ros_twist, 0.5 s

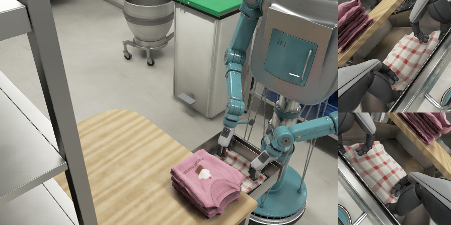R 345 -80 700, -21 0 -98, 97 13 -21, 29, tips 15 25 124, 21 68 126, 4 69 125. L 348 101 699, -21 0 -98, -95 24 20, 28, tips 15 -25 124, 21 -68 125, 4 -68 125. Base. Camera 1332 577 1848, -54 -57 -62, -73 68 0

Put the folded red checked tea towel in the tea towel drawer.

right_twist: {linear: {x: 0.013, y: 0.000, z: 0.083}, angular: {x: 0.01, y: -0.04, z: 0.00}}
right_gripper: {position: 0.028}
right_thumb: {thumb_x: 0.000, thumb_y: 0.000, thumb_z: 0.000}
right_index: {index_x: 0.000, index_y: 0.002, index_z: 0.000}
right_middle: {middle_x: 0.000, middle_y: -0.002, middle_z: 0.000}
left_twist: {linear: {x: 0.014, y: -0.001, z: 0.083}, angular: {x: 0.00, y: -0.03, z: 0.00}}
left_gripper: {position: 0.028}
left_thumb: {thumb_x: 0.000, thumb_y: 0.000, thumb_z: 0.000}
left_index: {index_x: 0.000, index_y: 0.000, index_z: 0.000}
left_middle: {middle_x: 0.000, middle_y: 0.000, middle_z: 0.000}
cmd_vel: {linear: {x: 0.000, y: 0.000}, angular: {z: 0.000}}
